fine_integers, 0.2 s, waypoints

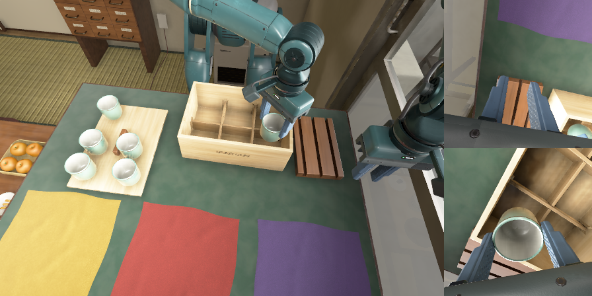R 464 147 884, 0 -1 -100, -73 -69 0, 58. L 593 324 923, 0 0 -100, 0 -100 0, 26. Base. Camera 828 57 1342, -52 -5 -85, -12 99 2
46366,14720,88416,28765,-12395,147,5845,59325,32378,92272,31406,-48,65,2605,0,0,0

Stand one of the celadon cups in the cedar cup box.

46378,14691,88253,28771,-12398,159,4750,59312,32379,92279,31405,-47,66,2605,15,8,1
